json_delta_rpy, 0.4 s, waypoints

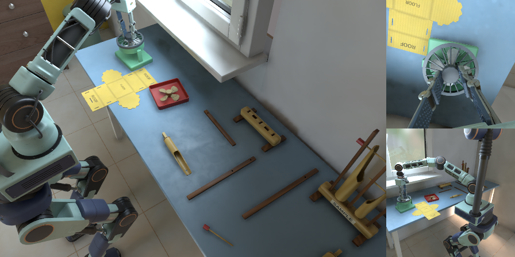R 573 366 865, 2 -1 -100, -44 90 -1, 35. Base. Camera 66 -737 1632, 39 49 -78, 78 -62 0

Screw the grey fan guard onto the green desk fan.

{"arm": {"rotation": {"roll": 0.5, "pitch": 0.6, "yaw": 0.1}, "grip": 0.19}, "base": {"forward": 0.0, "left": -0.1, "turn_left": 0.0}}
